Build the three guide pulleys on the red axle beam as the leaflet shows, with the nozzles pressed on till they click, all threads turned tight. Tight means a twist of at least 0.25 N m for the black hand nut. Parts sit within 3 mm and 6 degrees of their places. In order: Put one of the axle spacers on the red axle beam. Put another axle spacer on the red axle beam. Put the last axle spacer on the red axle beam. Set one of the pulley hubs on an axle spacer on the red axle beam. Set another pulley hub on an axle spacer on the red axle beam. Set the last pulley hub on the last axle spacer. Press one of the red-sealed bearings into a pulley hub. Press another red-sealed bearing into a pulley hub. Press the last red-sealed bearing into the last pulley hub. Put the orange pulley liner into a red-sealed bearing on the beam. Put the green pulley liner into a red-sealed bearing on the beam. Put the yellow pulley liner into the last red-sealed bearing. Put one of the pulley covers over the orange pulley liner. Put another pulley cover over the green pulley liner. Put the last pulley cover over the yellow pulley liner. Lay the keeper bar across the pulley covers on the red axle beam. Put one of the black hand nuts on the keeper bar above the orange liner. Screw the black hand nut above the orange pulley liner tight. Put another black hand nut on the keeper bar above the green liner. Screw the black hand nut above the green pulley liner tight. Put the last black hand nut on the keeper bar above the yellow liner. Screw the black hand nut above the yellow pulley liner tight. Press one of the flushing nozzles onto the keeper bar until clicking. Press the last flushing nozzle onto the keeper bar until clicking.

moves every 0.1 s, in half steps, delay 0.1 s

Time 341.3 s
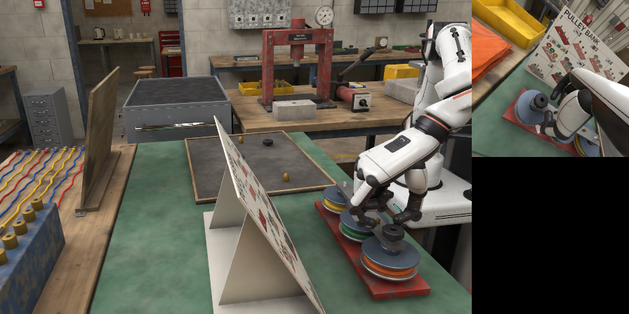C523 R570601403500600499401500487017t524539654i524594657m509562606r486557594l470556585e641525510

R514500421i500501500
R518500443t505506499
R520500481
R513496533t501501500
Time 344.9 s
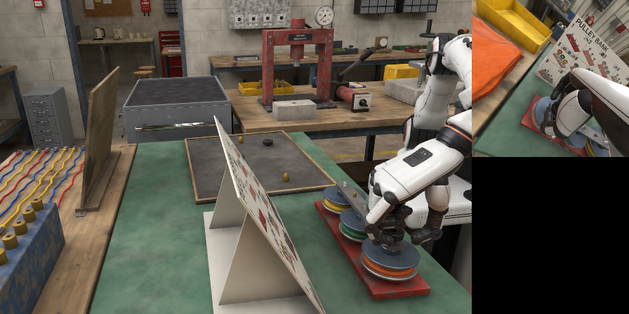C523 R574602393500600501401500487017t525540655i524595656m509562606r486557594l470556585e639533499

R486498579i500496499
R483500545i500494499
R483498501i500498500
R490500454
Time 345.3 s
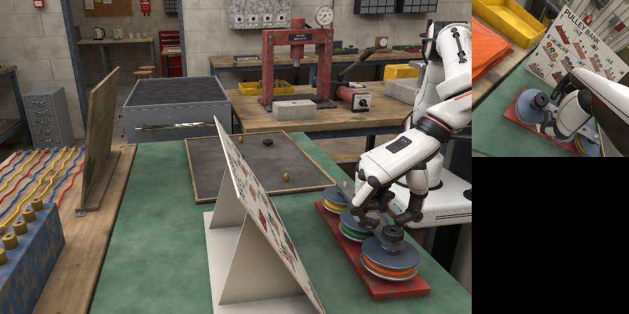C523 R571602404500600499401500487017t524539655i524594656m509562606r486557594l470556585e641525510

R502500426
R516500428
R519500454t504507498
R518498503t501503499
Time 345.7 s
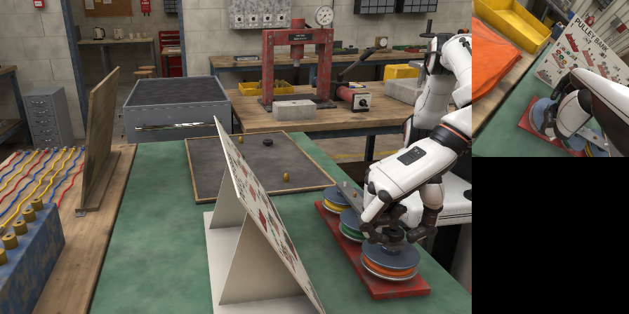C523 R572602391500600501401500487018t524538655i524594657m509562606r486557594l470556585e638533499

R512496547t500501500
R498494574t500499500
R487498582
R483500553i500494498
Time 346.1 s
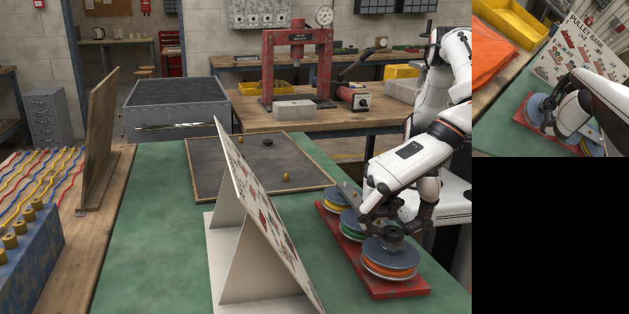C523 R573602400500600500401500487018t524540654i524597657m509562606r486557594l470556585e640528505

R483498508
R491500460i500500499
R501500430t499497500i499503500
R515498425t501497500i499505500
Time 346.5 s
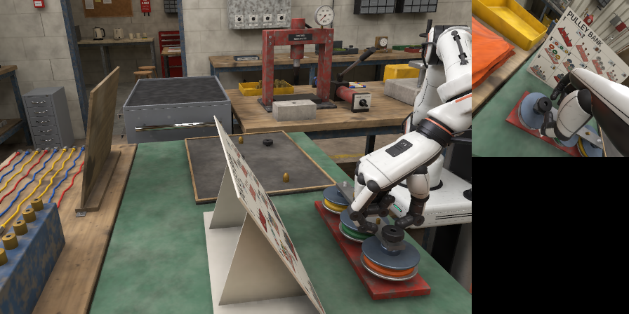C523 R571602399501600500401501487021t521535655i524594656m509562606r486557594l470556585e640527507

R520498443t504500499
R520498487
R513498529498498499500t501500500i500501500
R498496543498484499500t500501500
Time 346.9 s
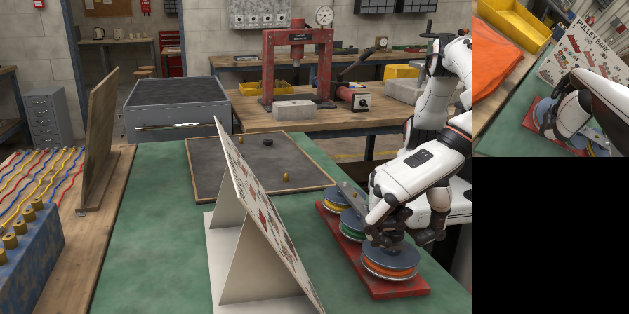C523 R574602391500600501401500487025t524533654i524598656m509562606r486557594l470556585e639534497

R485496539500472500500t499501500
R487496525500480500500
R497498510
hold
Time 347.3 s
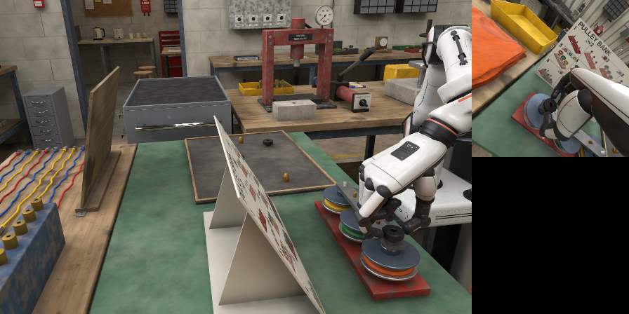C523 R572602397500600500404500473025t523534654i524599656m509562606r486557594l470556585e640527507

hold
Rt500504500i500497500
Rt501506500i501495500
hold
Rt500498500i500495500
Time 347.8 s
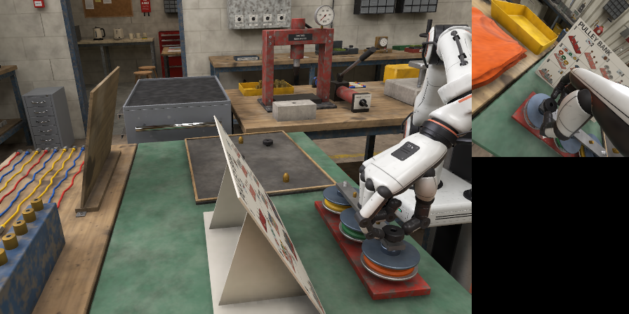C523 R572602397500600500404500473020t524537655i524596656m509562606r486557594l470556585e640527507

Rt500501499i500497499m500500499r500500499
Rt501509497i502490496m500500496r500500496l500500497
Rt502518494i503484493m500499495l501500496
Rt502518493i503483492m500500495r500500496l501501496
R501496502498502499500t502519493i503482492m500500495r500500496l501501496
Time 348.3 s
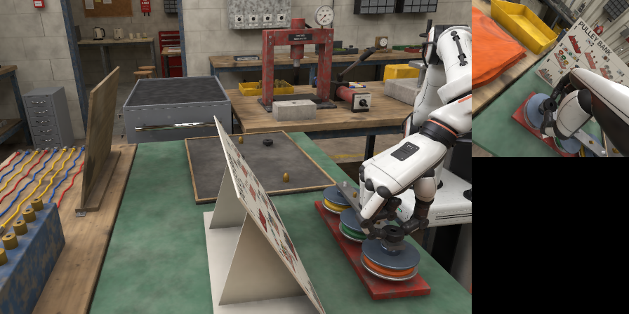C523 R572602397500600500404500474017t524539654i525593656m509561601r486557590l470556581e640527507

R501496502500522500500m500500495r500500496
R501496502500542500500m500500496r500501496l501501497
R501496502500552500500m500500496r500501496l500501497
R501496502500554500500m500500496r500501496l500501497
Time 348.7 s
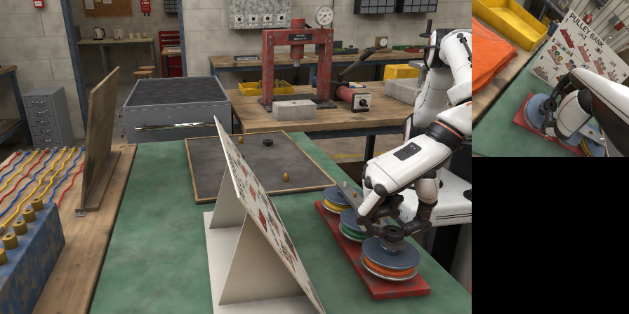C523 R572602397500600499400500494016t523540654i525594656m509562595r486558585l470557577e640529504

R501496502502554501500m500500496r500501496l500501497
R501496502502550501500
R501496502502532501500t506518493m500502498r499502498l500501498
hold
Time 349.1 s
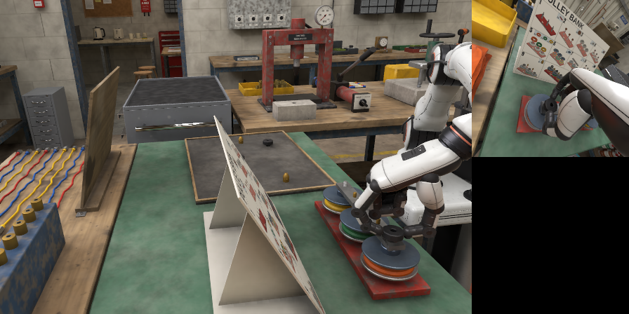C523 R572602397500600499405500530016t519540654i525594656m509562591r486559581l470558574e638538492

hold
R501498502500500500500m500501499r500502498
hold
hold
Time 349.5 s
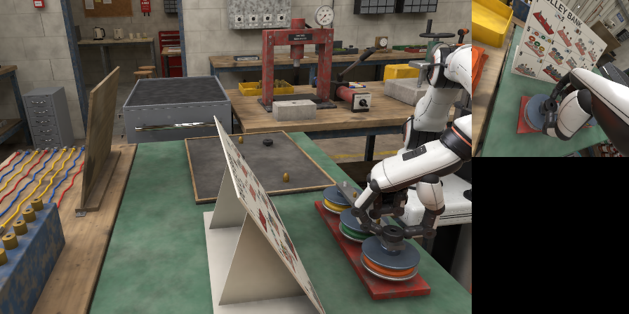C523 R572602397499600500405499530017t520540654i525594656m509564590r486561580l469559573e638540491

hold
Rt508519493
Rt506512496i501488495
Rt501503499i500497499
Rt500499500i500501500
Rt500499500
Rt500498500i500502500
Rt500498500i500502500
Rt501494502i499505500m500499504r500499502l500499502
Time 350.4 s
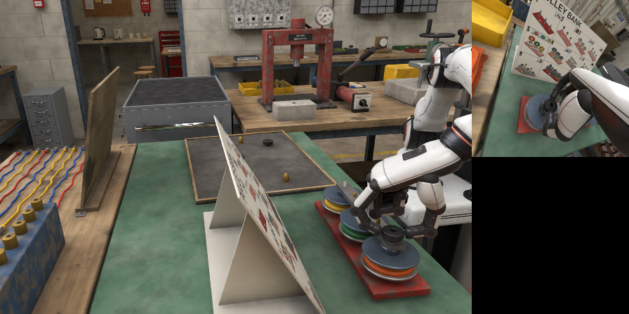C523 R572602397500600500405500531022t519537654i525596657m509564589r486561579l469559572e637540491

Rt503495500i499505499m500498509r500495505l500499505
Rt503497500m500497511r500499507l500498504
Rt503500499i499501500m500499510r500499505l501498508
Rt502500500m500500507r499502506
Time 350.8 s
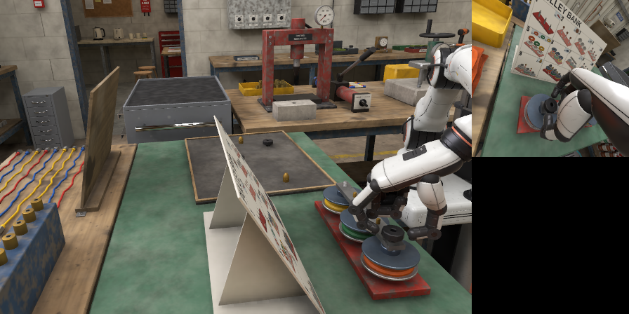C523 R572602397500600500405500531028t522532655i524601656m509561599r486558585l469557577e637540490

Rr499501505l500501504
R501488502t500499501i499500501r500500503l501500503
R501466504i500500501m500500501r500499502
R496448513r500499502l501499501
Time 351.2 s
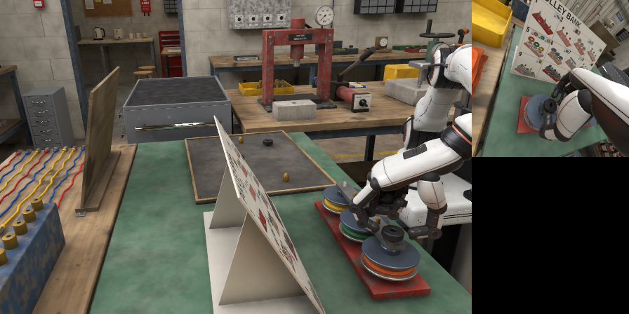C523 R573601397499600500405500531028t523532655i523601657m509562605r486559591l469556583e637540490

R479444544r500499502l500499501
R462454574500498500500
R453472593500496500500r500499502
R451492598500496500500r500499501l501500500
